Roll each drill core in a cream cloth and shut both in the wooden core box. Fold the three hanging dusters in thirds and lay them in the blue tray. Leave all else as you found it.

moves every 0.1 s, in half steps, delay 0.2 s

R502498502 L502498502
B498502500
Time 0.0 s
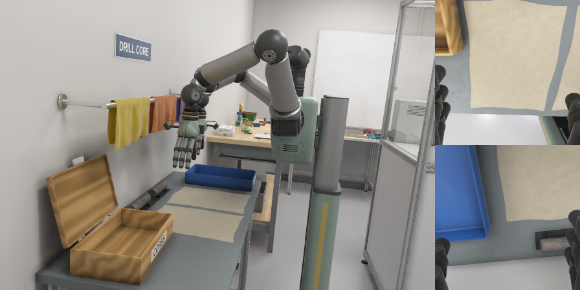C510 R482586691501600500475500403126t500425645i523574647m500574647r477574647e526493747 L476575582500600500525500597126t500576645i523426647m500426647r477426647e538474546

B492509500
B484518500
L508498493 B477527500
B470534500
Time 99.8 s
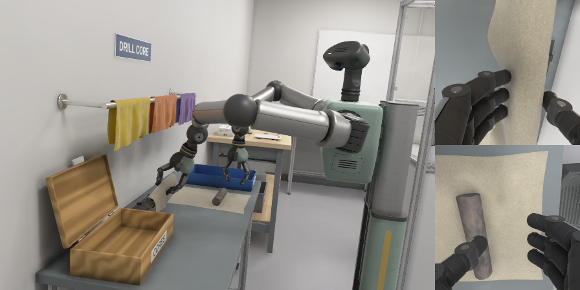C510 R527612657501600500597499477044t500468645i523530647m500530647r477530646e572511709 L460604588461592508410460518034t500546645i523495647m500495648r477495648e516523517

hold
hold
hold
hold
hold
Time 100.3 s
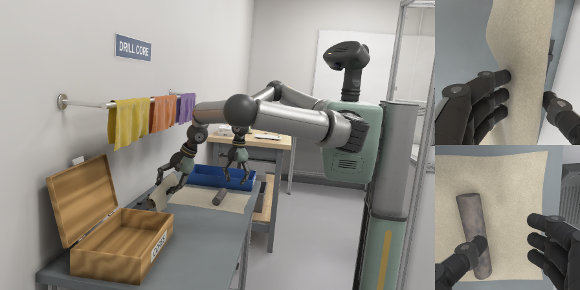C510 R527612657501600500597499477044t500468645i523530647m500530647r477530646e572511709 L460604588461592508410460518034t500546645i523495647m500495648r477495648e516523517

hold
hold
hold
hold
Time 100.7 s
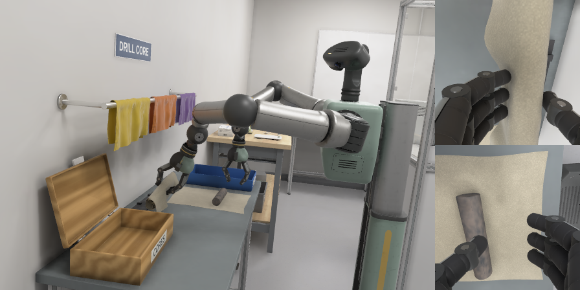C510 R527612657501600500597499477044t500468645i523530647m500530647r477530646e572511709 L460604588461592508410460518034t500546645i523495647m500494649r477495648e516523517

hold
hold
hold
Lt500470493i500507497m500521490r500520491
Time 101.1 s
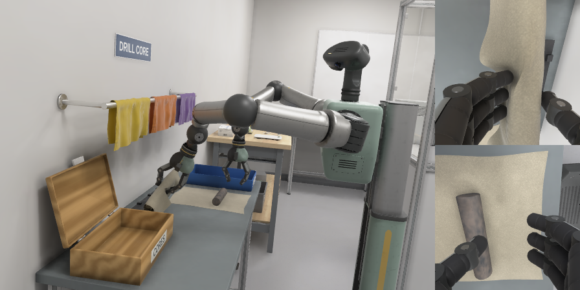C510 R527612657501600500597499477044t500468645i523530647m500530647r477530646e572511709 L460604588461592508410460518033t500545645i523499645m500494649r477494648e516523517

Lt500472493i500504499m500518491r500521490
Lt500482494i500504500m500506497r500511495
hold
Lt500504504i500489507m500493504r500488507
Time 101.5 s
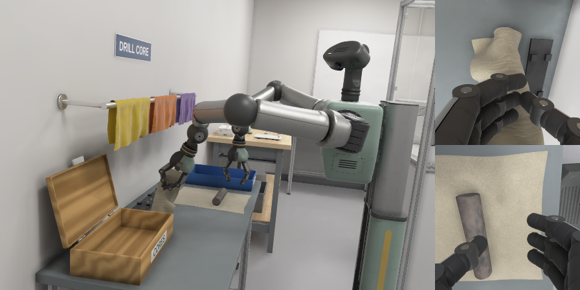C510 R527612657500600500597499477044t500468645i523530647m500530647r477530646e572511709 L460604589460591508410459518000t500521641i523510640m500508643r477510641e516522517

Lt500502504i500485506m500491503r500485507
Li500485505m500491503r500485506
Lt500498501m500494501
Lt500496501
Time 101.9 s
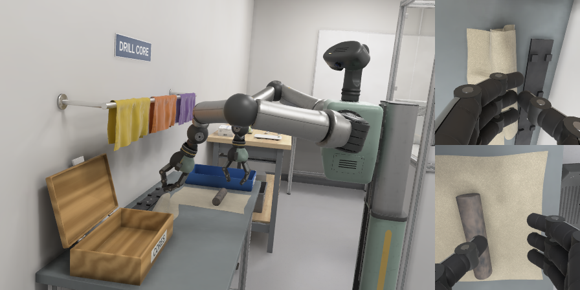C510 R527612657501600500597499477044t500468645i523530647m500530647r477530646e572511709 L460604588460591508410459518001t500521644i523504645m500502646r477505644e516523517

Lt500495500
Lt500495500
Lt500495500
Lt500495500
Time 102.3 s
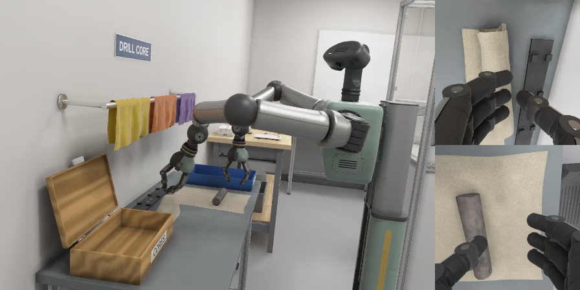C510 R527612657501600500597499477044t500468645i523530647m500530647r477530646e572511709 L460604588460591508410459518004t500518645i523496647m500496647r477496647e516523517

Lt500495500
Lt500495500
Lt500495500
Lt500495500
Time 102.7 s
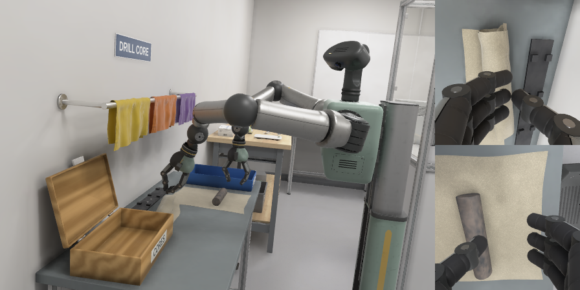C510 R527612657501600500597499477044t500468645i523530647m500530647r477530646e572511709 L460604588460591508410459518000t500513645i523496647m500496647r477496647e516523517

Lt500496498i500502499m500502499r500501499
Lt500491496i500504498m500505498r500504498
L502498500t500496498i500502499m500503499r500501499
L502500504498498500500t500505501i500492502m500494501r500491502
L501502510498496498500t500525502i500478503m500477501r500471503
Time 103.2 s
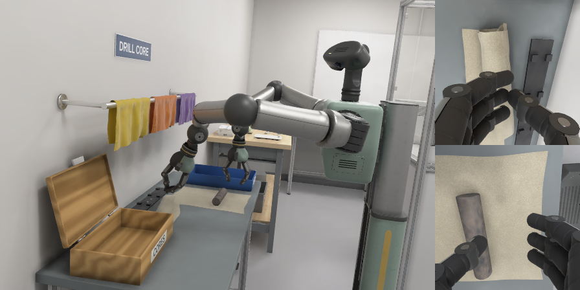C510 R527612657501600500597499477044t500468645i523530647m500530647r477530646e572511709 L460604588460591508410459518000t500508645i523498645m500495647r477498646e516523517

L501502512500496498500t500537501i500464502m500464500r500459501
L499500512500496498500t500534499i500464499
L499500512500496498500t500523498m500477498r500478498
L501502514500494496500i500485498m500488498
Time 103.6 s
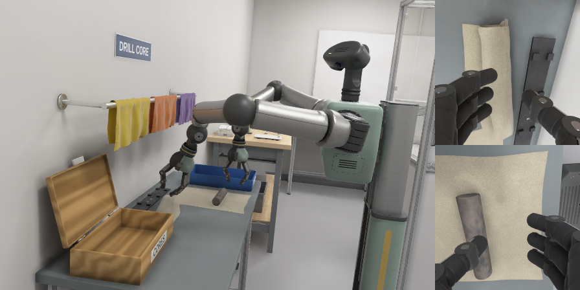C510 R527612657501600500597499477044t500468645i523530647m500530647r477530646e572511709 L459605591461592507409461516044t500531647i523473648m500470649r477469649e515523520

L501502514500494496500r500495499
L499502512498496498500i500497500
L501502512498496498500
L501502514500494498500t500501500
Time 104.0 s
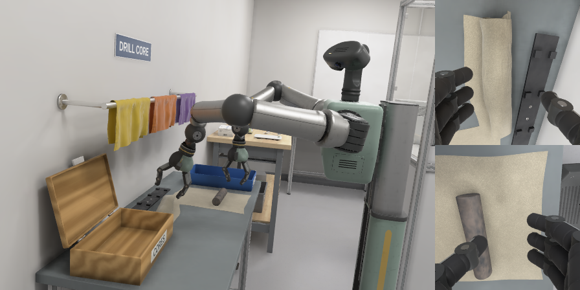C510 R527612657501600500597499477044t500468645i523530647m500530647r477530646e572511709 L459605594463593505408463512076t500548645i523454646m500454647r477454647e514523524

L501502516500494496500
L499504514500494496500
L499504514500496498500
L499506512498496498500
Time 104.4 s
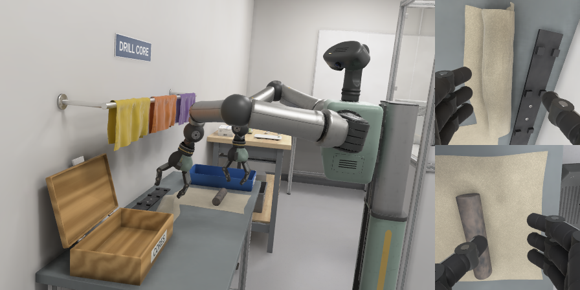C510 R527612657500600500597499477044t500468645i523530647m500530647r477530646e572511709 L459606597466594503406466509077t500548645i523453647m500453646r477453647e514524529

L499506512498494496500
L499506512500494496500
L499506512500496496500
L499506510500496496500
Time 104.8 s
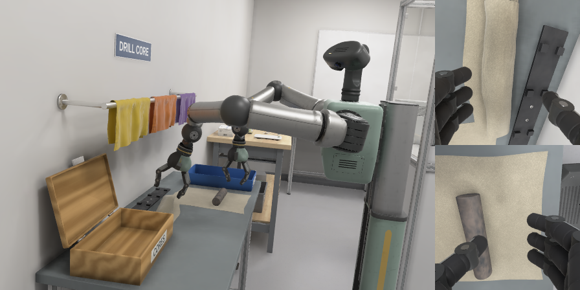C510 R527612657500600500597499477044t500468645i523530647m500530647r477530646e572511709 L458608600468595501405468505077t500548645i523453647m500453646r477453647e514525535

L499506510500498496500
L497508510500500496500
L497508510500500496500
L499508510500500496500
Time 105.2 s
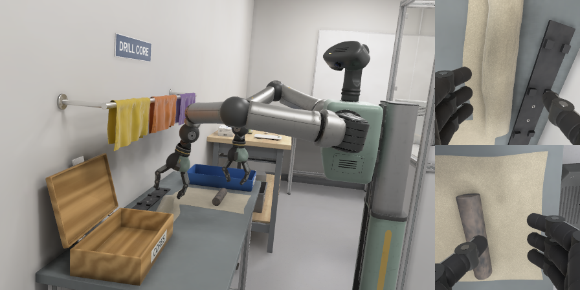C510 R527612657500600500597499477044t500468645i523530647m500530647r477530646e572511709 L457610603471596501404471503077t500548645i523453647m500453646r477453647e514526540

L500508508500500496500e502502528
L498508506500500496500e504494528
L498508506500500496500e504496528
L500510506500500494500e504502530
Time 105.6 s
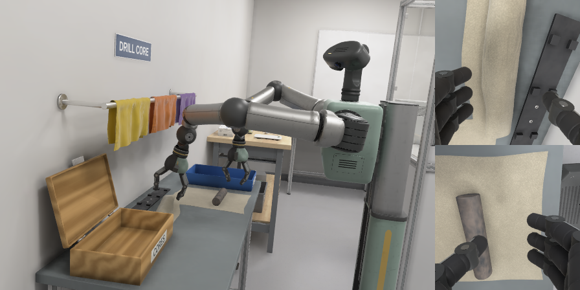C510 R527612657500600500597499477044t500468645i523530647m500530647r477530646e572511709 L457612605475597500403475503077t500548645i523453647m500453646r477453647e514527544

L500510504e502510528
L498510504500500496500e503514522
L500506502
hold
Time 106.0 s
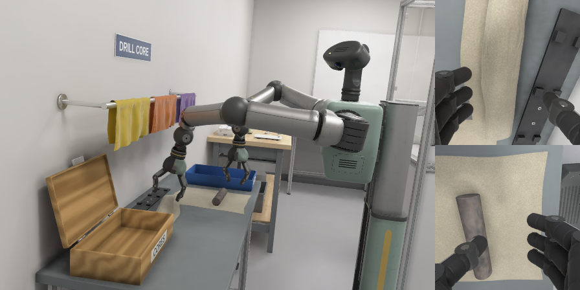C510 R527612657501600500597499477044t500468645i523530647m500530647r477530646e572511709 L456615606478598500402478503077t500548645i523453647m500453646r477453647e515526549

hold
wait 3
L502498496
hold
hold
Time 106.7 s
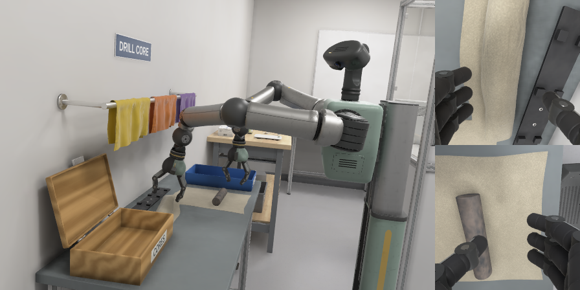C510 R527612657501600500597499477044t500468645i523530647m500530647r477530646e572511709 L456615607479598500402479503077t500548645i523453647m500453646r477453647e515527550

hold
L502506498500500496500
L500516498500500492500
L500522498499500490500
L500522496499500490500
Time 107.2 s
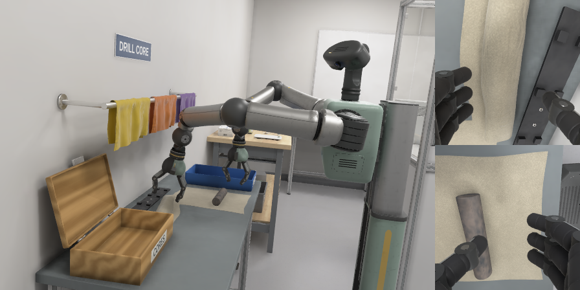C510 R527612657500600500597499477044t500468645i523530647m500530647r477530646e572511709 L456616606480598500402480503077t500548645i523453647m500453646r477453647e515528551

L500522496501500490500
L500520496501500490500
L502522496499500490500e517524553
L502522498500500492500
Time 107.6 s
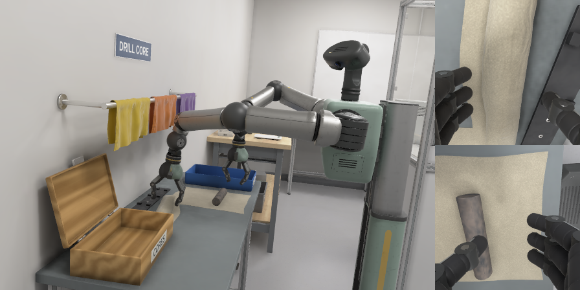C510 R527612657501600500597499477044t500468645i523530647m500530647r477530646e572511709 L455621606488599500401488503077t500548645i523453647m500453646r477453647e516532557

L502520498500500492500
L502516498500500494500
hold
hold
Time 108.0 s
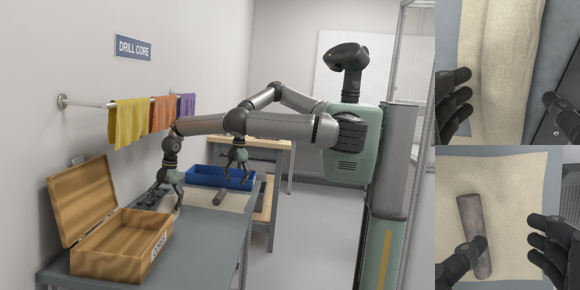C510 R527612657500600500597500477044t500468645i523530647m500530647r477530646e572511709 L455626606495600500400495503077t500548645i523453647m500453646r477453647e520537567

L504498494
L504500494500500500500
hold
hold
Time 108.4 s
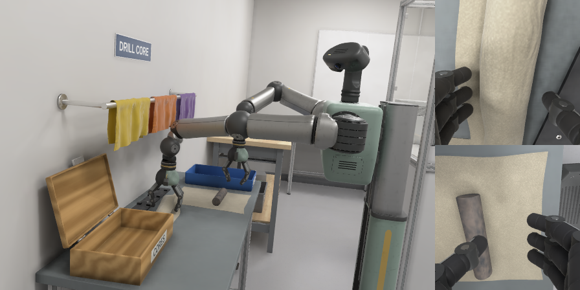C510 R527612657500600500597499477044t500468645i523530647m500530647r477530646e572511709 L454627607496600500400496503077t500548645i523453647m500453646r477453647e521539570

hold
hold
L508498495
L510498493
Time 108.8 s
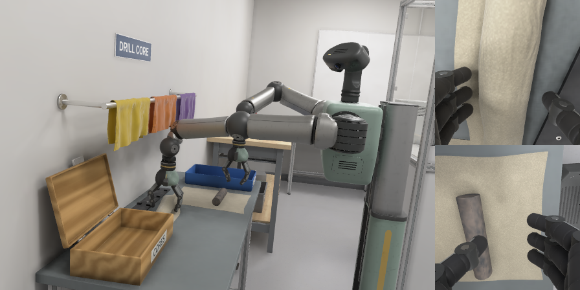C510 R527612657500600500597499477044t500468645i523530647m500530647r477530646e572511709 L454627607497600500400497503077t500548645i523453647m500453646r477453647e521540571

hold
hold
hold
hold
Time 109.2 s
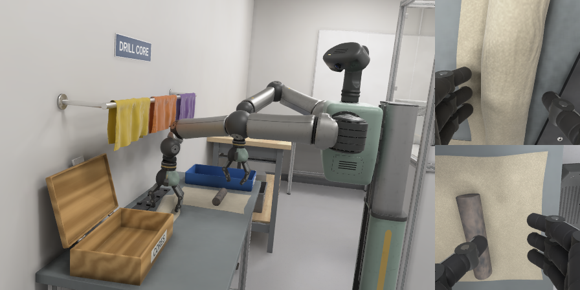C510 R527612657501600500597499477044t500468645i523530647m500530647r477530646e572511709 L455627606497600500400497503077t500548645i523453647m500453646r477453647e520539569

L506500496
L506502496
L506504496
L506504496
L506504496
hold
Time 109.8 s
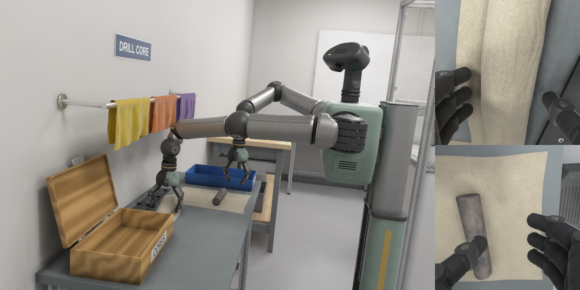C510 R527612657500600500597499477044t500468645i523530647m500530647r477530646e572511709 L455628606497600500400497503077t500548645i523453647m500453646r477453647e521539569

L504500496
hold
L506500496
hold
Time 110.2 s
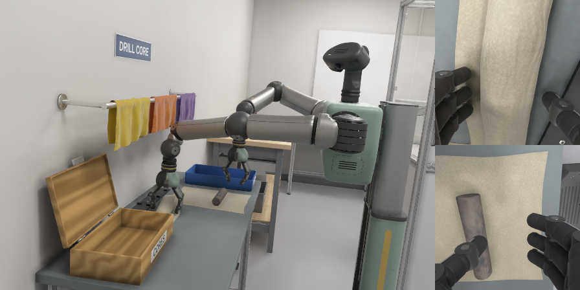C510 R527612657500600500597499477044t500468645i523530647m500530647r477530646e572511709 L455629606497600500400497503077t500548645i523453647m500453646r477453647e521540569

hold
L506500494
hold
L504498496
L504498496
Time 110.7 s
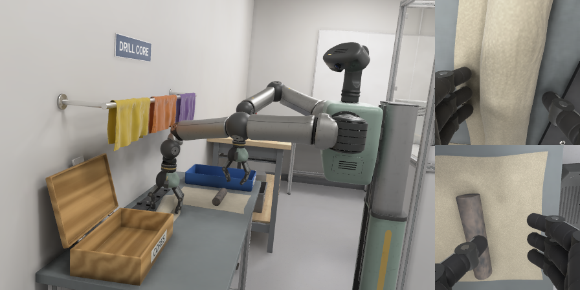C510 R527612657500600500597499477044t500468645i523530647m500530647r477530646e572511709 L455629606497600500400497503077t500548645i523453647m500453646r477453646e521540569

hold
hold
hold
hold
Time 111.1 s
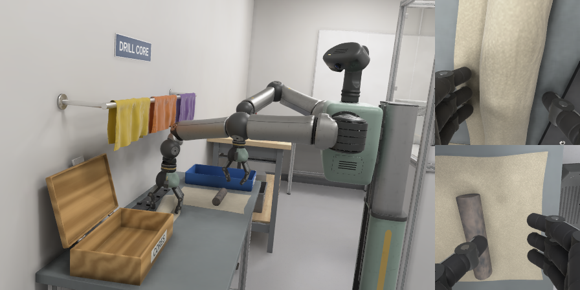C510 R527612657500600500597499477044t500468645i523530647m500530647r477530646e572511709 L455629606497600500400497503077t500548645i523453647m500453646r477453646e521540570

Lt500499500i500501500m500501500r500501500
Lt500495500i500505500m500505500r500505500
L506496496t500492500i500508500m500508500r500508500
Lt500489500i500511500m500511500r500511500
Lt500490500i500511500m500512500r500512500
Lt500489500i500512500m500512500r500512500
Lt500489500i500512500m500512500r500512500
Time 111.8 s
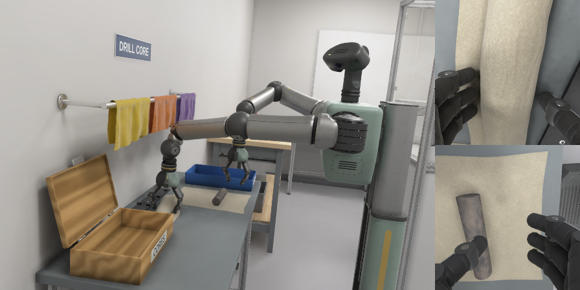C510 R527612657500600500597499477044t500468645i523530647m500530647r477530646e572511709 L455629606497600500400497503064t500542645i523460647m500460646r477460646e521540569

Lt500488500i500512500m500512500r500512500
Lt500488500i500512500m500512500r500512500
Lt500488500i500512500m500512500r500512500
Lt500496499i500502499m500502499r500502499
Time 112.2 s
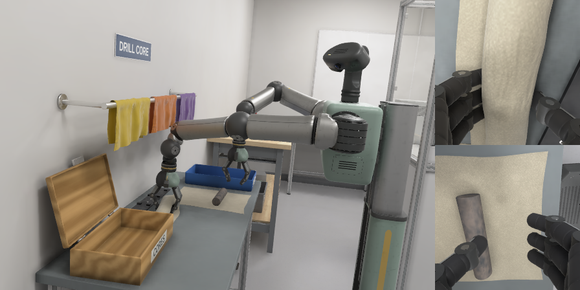C510 R527612657500600500597499477044t500468645i523530647m500530647r477530646e572511709 L455629606497600500400497503039t500530645i523474647m500474647r477474647e521540569

Lt500481494i500510497m500510497r500510497
Lt500468487i500517494m500516494r500517494
Lt500463483i500520493m500520493r500520493
hold
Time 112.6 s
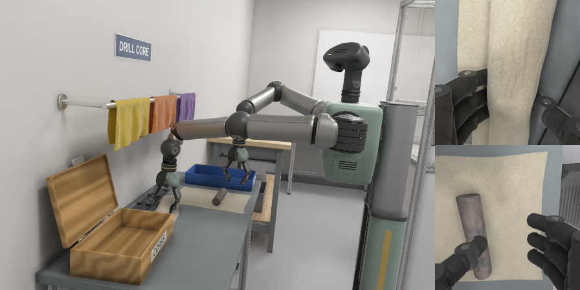C510 R527612657500600500597499477044t500468645i523530647m500530647r477530646e572511709 L455629606497600500400497503034t500529646i523477647m500477647r477477647e521540569

hold
hold
hold
hold
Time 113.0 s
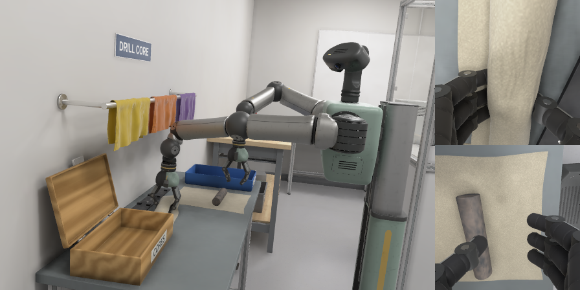C510 R527612657500600500597499477044t500468645i523530647m500530647r477530646e572511709 L455628606496600500400496503034t500529645i523477647m500478647r477478647e521540569

hold
hold
hold
hold
